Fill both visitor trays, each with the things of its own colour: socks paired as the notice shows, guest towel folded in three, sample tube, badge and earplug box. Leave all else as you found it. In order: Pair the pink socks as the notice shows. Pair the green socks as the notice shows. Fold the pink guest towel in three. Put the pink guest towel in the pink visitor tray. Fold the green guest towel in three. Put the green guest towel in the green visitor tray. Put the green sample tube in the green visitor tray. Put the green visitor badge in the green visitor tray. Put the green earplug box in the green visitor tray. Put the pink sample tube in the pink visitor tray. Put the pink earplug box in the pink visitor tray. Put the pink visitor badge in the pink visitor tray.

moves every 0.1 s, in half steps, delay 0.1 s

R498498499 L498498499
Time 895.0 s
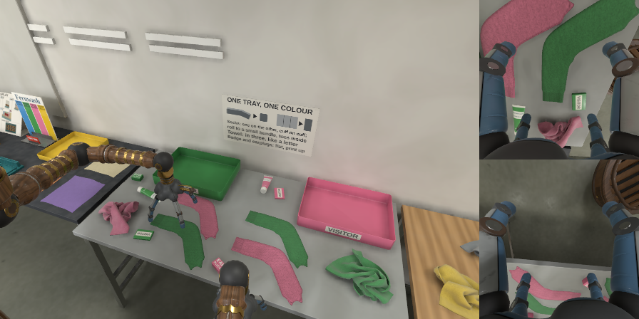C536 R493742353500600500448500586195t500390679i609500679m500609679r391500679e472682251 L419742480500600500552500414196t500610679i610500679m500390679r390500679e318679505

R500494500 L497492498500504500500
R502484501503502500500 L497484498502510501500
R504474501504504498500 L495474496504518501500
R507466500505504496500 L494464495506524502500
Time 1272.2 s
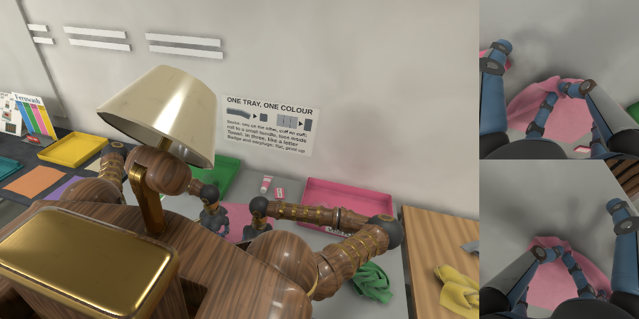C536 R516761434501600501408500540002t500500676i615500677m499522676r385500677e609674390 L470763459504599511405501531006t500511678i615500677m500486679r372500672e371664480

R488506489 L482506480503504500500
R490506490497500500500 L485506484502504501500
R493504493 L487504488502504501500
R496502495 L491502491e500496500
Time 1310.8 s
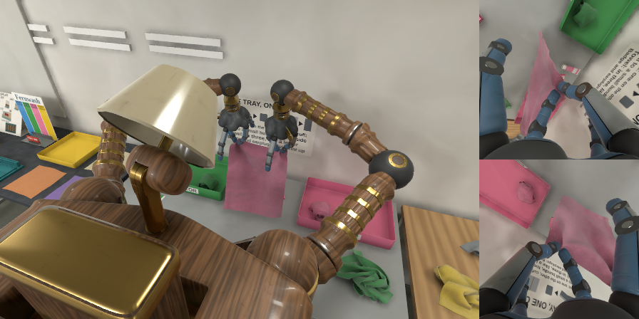C536 R539663490508597522414496550001t500490680i615500677m501511680r385500677e599618397 L495663507508597522420493560002t500510680i616500677m499489680r384500677e387614477

hold
hold
hold
hold
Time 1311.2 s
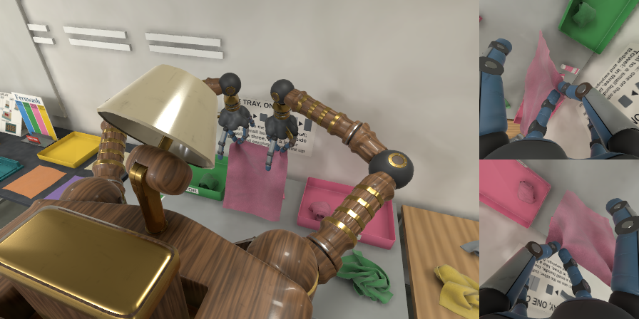C536 R540663490508597522414496550001t500490680i615500677m501510680r385500677e599618397 L495663507508597522420493560002t500510680i616500677m499489680r384500677e387614477

hold
hold
hold
hold
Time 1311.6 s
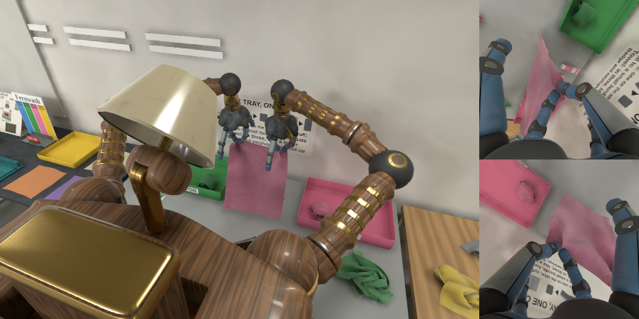C536 R540663490508597522414496550001t500490680i615500677m501510680r385500677e599618397 L495663507508597522420493560002t500510680i616500677m499489680r384500677e387614477

hold
hold
hold
hold
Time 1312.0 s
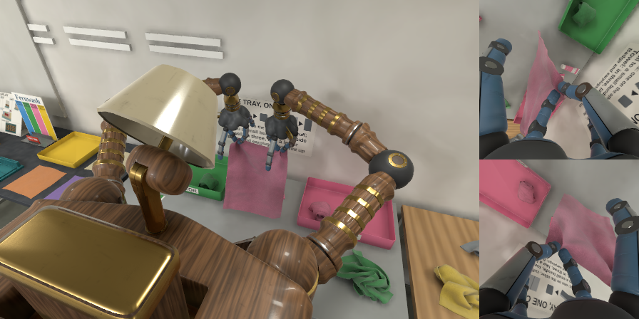C536 R540663490508597522414496550001t500490680i615500677m501511680r385500677e599618397 L495663507508597522420493560002t500510680i616500677m499489680r384500677e387614477

hold
hold
hold
hold
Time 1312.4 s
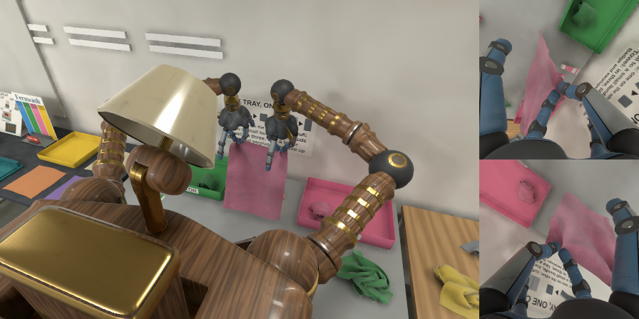C536 R540663490508597522414496550001t500490680i615500677m501511680r385500677e599618397 L495663507508597522420493560002t500510680i616500677m499489680r384500677e387614477

hold
hold
hold
hold
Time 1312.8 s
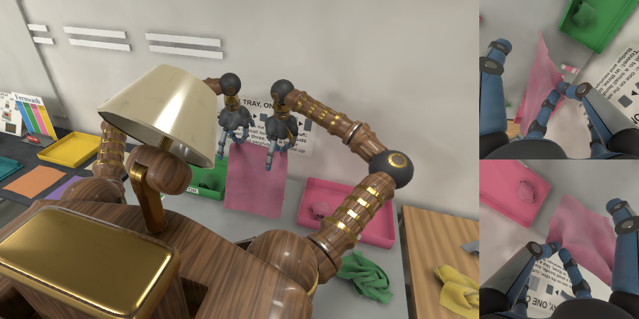C536 R540663490508597522414496550001t500490680i615500677m501511680r385500677e599618397 L495663507508597522420493560002t500510680i616500677m499489680r384500677e387614477

hold
hold
hold
hold
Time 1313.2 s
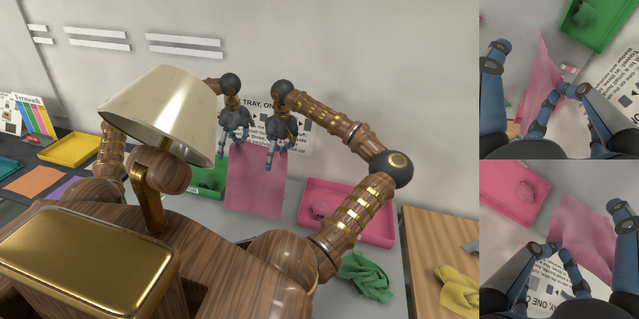C536 R540663490508597522414496550001t500490680i615500677m501511680r385500677e599618397 L495663507508597522420493560002t500510680i616500677m499489680r384500677e387614477

hold
hold
R500498503 L500498503
R503498510 L503498510
R504498518 L504498515
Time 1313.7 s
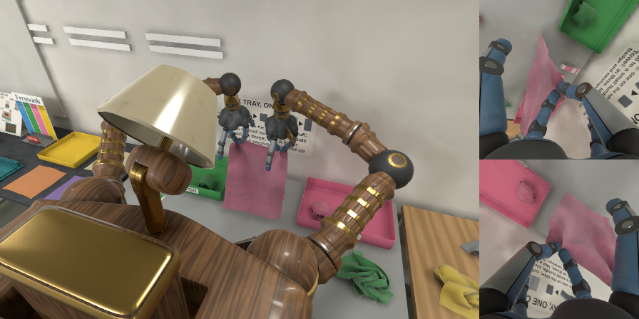C536 R540663491508597522414496550001t500490680i615500677m501511680r385500677e599618397 L495663508508597522420493560002t500510680i616500677m499489680r384500677e388614477

R506500522501500498500 L506500519e515502503
R507500525 L507500525e518502503
R506500526 L508498526e516508505
R507500527 L508498526e518508506
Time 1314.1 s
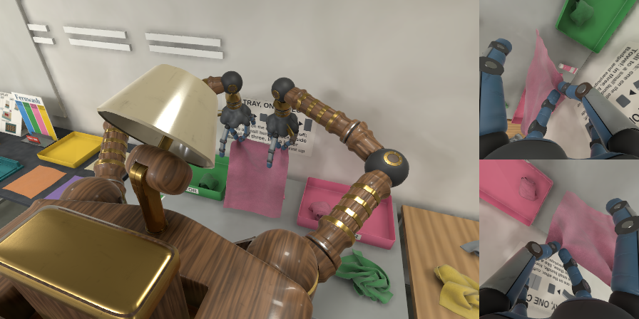C536 R541663496509597522414496551001t500490680i615500677m501511680r385500677e597619399 L497663513508597522420493560002t500510680i616500677m499489680r384500677e390614477

R507500527 L507500527503500500500
R507502525 L508502526
R507504525 L508504526
R508506526503500500500 L507508525
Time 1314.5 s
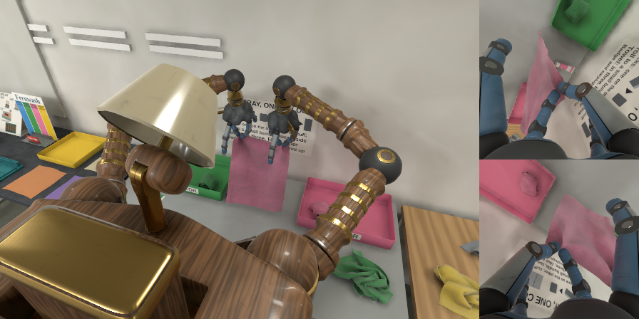C536 R543663502509597522414496550001t500490680i615500677m501511680r385500677e594620403 L499663519508597523420493560002t500510680i616500677m499489680r384500677e393615478

R507510525e487506515 L507510525
R508512523 L508512523
R509512521 L508514520
R507512517 L507512517e516510505
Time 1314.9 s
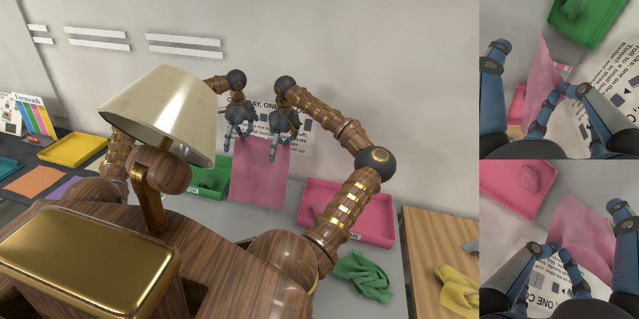C536 R545666509509597523414496550001t500490680i615500677m501511680r385500677e592621405 L501666525508597523420493560002t500510680i616500677m499489680r384500677e397618479

R505510514 L505510514e515506503
R505508511 L503506510
R503504507 L503504507
hold
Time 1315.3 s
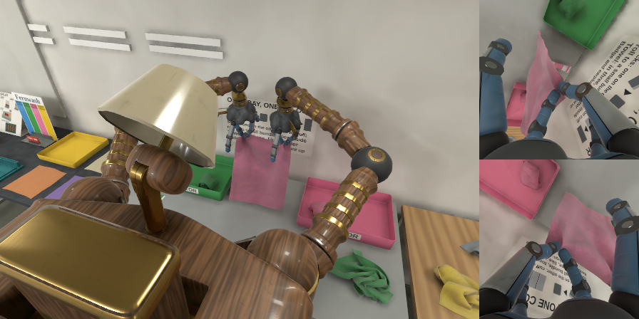C536 R547669513509597523414496550001t500490680i615500677m501511680r385500677e591623407 L502669529508597523420493560002t500510680i616500677m499489680r384500677e399619479

hold
R500500497
hold
hold
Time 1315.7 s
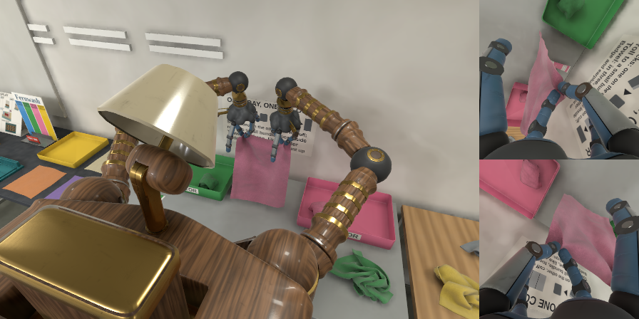C536 R547669513509597523414496550001t500490680i615500677m501511680r385500677e591623408 L502669530508597523420493560002t500510680i616500677m499489680r384500677e399619480

hold
L500498497
hold
hold
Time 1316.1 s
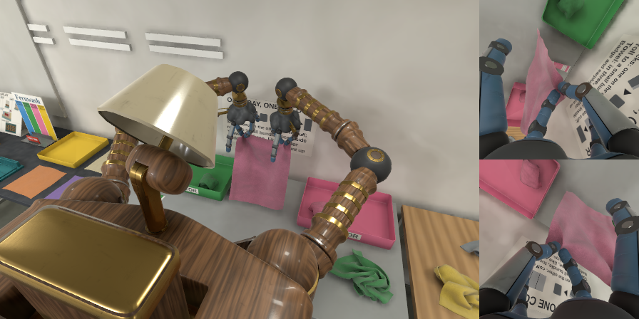C536 R547669513509597523414496550001t500490680i615500677m501511680r385500677e591623408 L502669530508597523420493560002t500510680i616500677m499489680r384500677e399619480

hold
hold
hold
hold
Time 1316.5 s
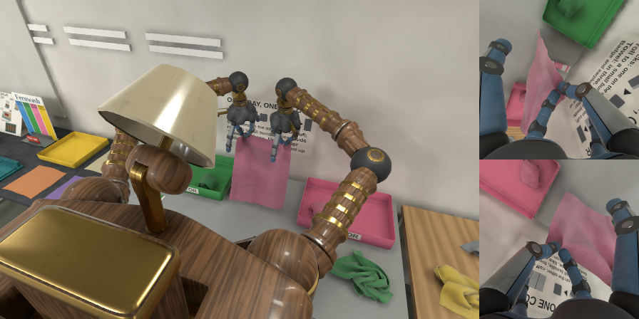C536 R547669513509597523414496550001t500490680i615500677m501511680r385500677e591623408 L502669530508597523420493560002t500510680i616500677m499489680r384500677e399619480

hold
hold
hold
hold
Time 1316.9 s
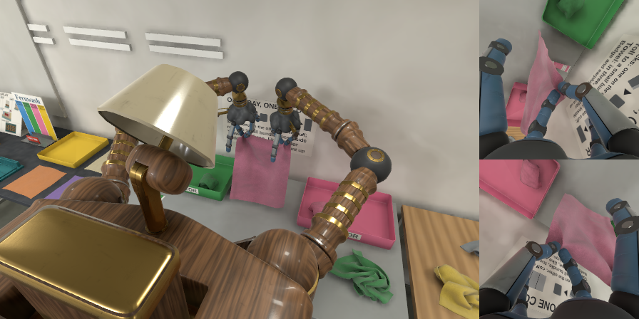C536 R547669513509597523414496550001t500490680i615500677m501511680r385500677e591623408 L502669530508597523420493560002t500510680i616500677m499489680r384500677e399619480

hold
hold
hold
hold
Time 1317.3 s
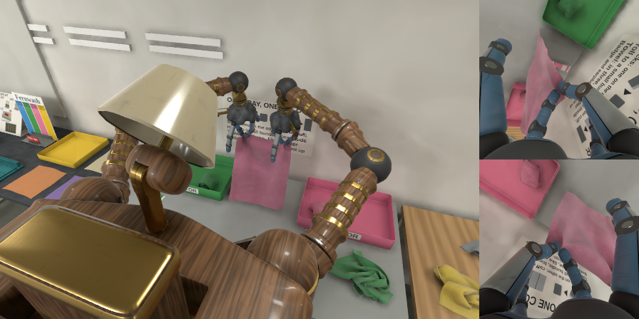C536 R547669513509597523414496550001t500490680i615500677m501511680r385500677e591623408 L502669530508597523420493560002t500510680i616500677m499489680r384500677e399619480

R496502492 L496504492
R493508485 L495510486
R494516478 L494514478
R490520473 L492518474498500499500
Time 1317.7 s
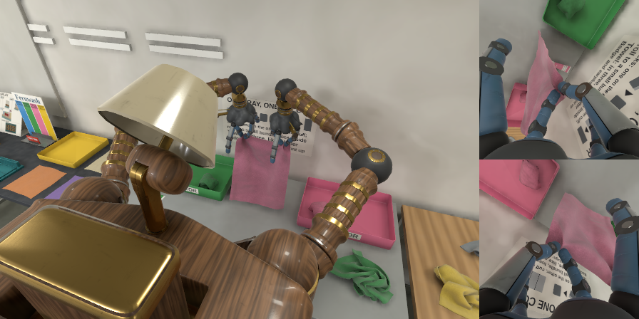C536 R547670512509597523414496550001t500490680i615500677m501511680r385500677e592624407 L502671529509597523420493560002t500510680i616500677m499489680r384500677e398620480

R488522469497500500500 L489522470
R488522469 L486524468
R487522466e510508493 L487522466499502502500e487508501
R486520465499500502500 L487520466e486506499
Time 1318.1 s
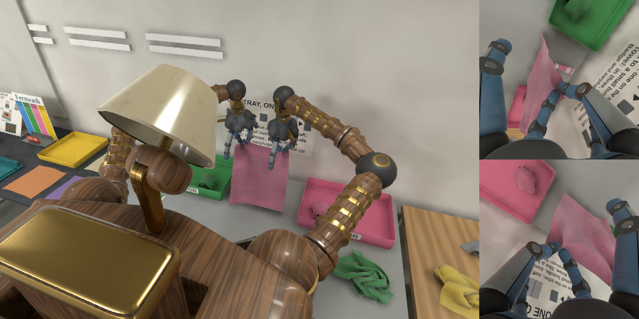C536 R544676506509597522414496551001t500490680i615500677m501510680r385500677e595626405 L500676523509597523420493560002t500510680i616500677m499489680r384500677e393623480

R487516463 L487518463497500500500e489510502
R487516463496500502500 L487518463e489512502
R486518465 L486516465496500502500e492510501
R486518465 L484518464e492512501
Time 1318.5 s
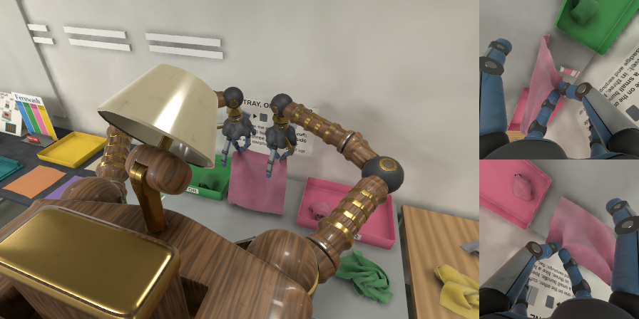C536 R541680499508597521414496551001t500490680i615500677m501510680r385500677e598627401 L497680515509597522421493561002t500510680i616500677m499489680r384500677e389623480

R487516463497500500500 L487518463496500502500e489512502
R487516463496500502500 L487516463e492510501
R487516463496500502500 L487516463497500500500e490508500
R485518462 L485518462497500500500
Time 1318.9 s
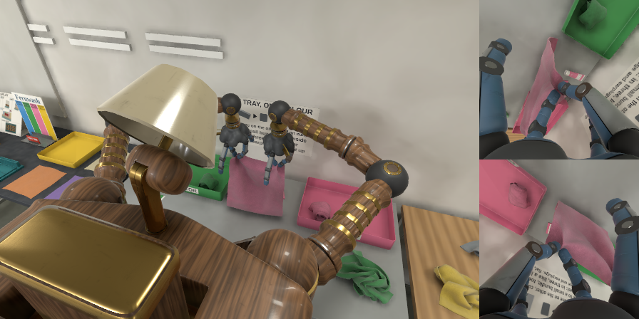C536 R539684491508598520414496551001t500490680i615500677m501510680r385500677e601629399 L494684508508598520421494561002t500510680i616500677m499489680r384500677e386624480

R485516462497500500500 L487516463496500502500
R487516463496500502500 L487516463
R487518463 L486518465497500500500
R487518463497500500500e506508495 L486518465497500500500
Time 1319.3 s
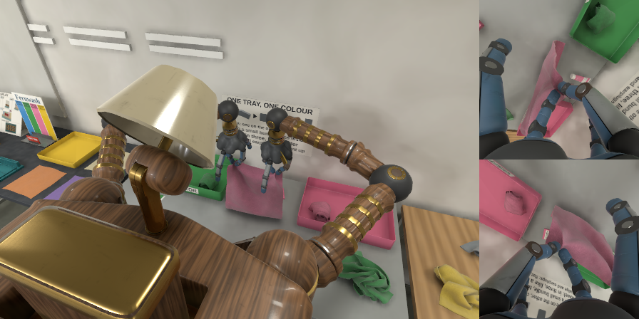C536 R536688483507598518414497551001t500490680i615500677m501510680r385500677e603631397 L491689500507598518421494561002t500510680i616500677m499489680r384500677e382626479

R487516463497500500500e504502495 L487516463496500502500
R487516463497500500500 L485516462
R487518463496500502500 L487518463497500500500e493506500
R487518463 L487518463497500500500
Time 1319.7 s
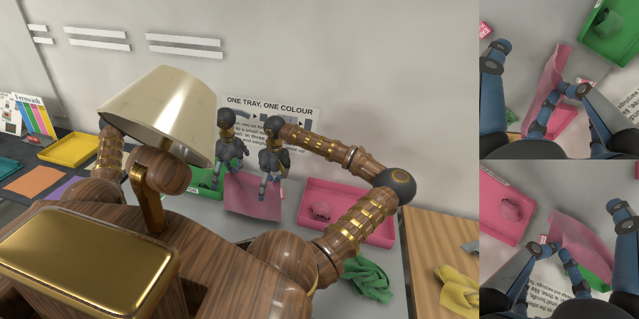C536 R533693475507598517414497551001t500490680i615500677m501510680r385500677e605632394 L488693492506598517421495561002t500510680i616500677m499489680r384500677e380628479

R487518463497500500500 L487518463496500502500
R487518463497500500500 L487516463
R486516465496500502500 L487516463497500500500
R487516463 L487516463497500500500
